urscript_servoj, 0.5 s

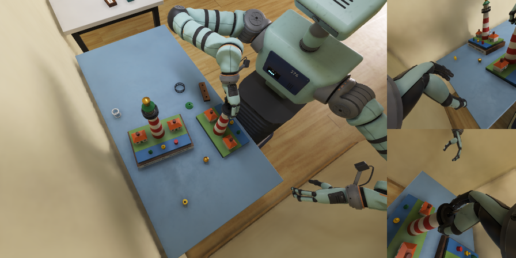R joints 94 61 -54 130 108 -80 53, 407 -35 240, 3 0 -100, 45 89 1, 50, tips 13 9 104, 18 72 106, 3 73 106. L joints 1 79 33 121 130 -85 43, 412 335 220, -13 -41 -90, -96 30 0, 60, tips 13 -3 104, 18 -76 106, 3 -75 105. Torso joints 165. Base. Camera 749 113 819, -29 -27 -92, -76 65 5
servoj([1.6422, 1.0706, -0.9403, 2.2768, 1.8874, -1.3943, 0.9285]) # right
rq_move(96) # right
set_thumb([0.013, 0.009, 0.104]) # right
set_index([0.018, 0.072, 0.106]) # right
set_middle([0.003, 0.073, 0.106]) # right
servoj([0.0183, 1.3777, 0.5743, 2.1076, 2.2661, -1.4793, 0.7582]) # left
rq_move(66) # left
set_thumb([0.013, -0.003, 0.104]) # left
set_index([0.018, -0.076, 0.106]) # left
set_middle([0.003, -0.075, 0.105]) # left
set_torso([0.165])
set_base([0.000, 0.000, 0.0000])

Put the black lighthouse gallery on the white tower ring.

servoj([1.6083, 1.0642, -0.9534, 2.2904, 1.8379, -1.3795, 0.9294]) # right
rq_move(143) # right
set_thumb([0.013, 0.015, 0.104]) # right
set_index([0.018, 0.068, 0.106]) # right
set_middle([0.003, 0.069, 0.105]) # right
rq_move(65) # left
set_index([0.018, -0.075, 0.106]) # left
set_base([0.000, 0.000, 0.0002])
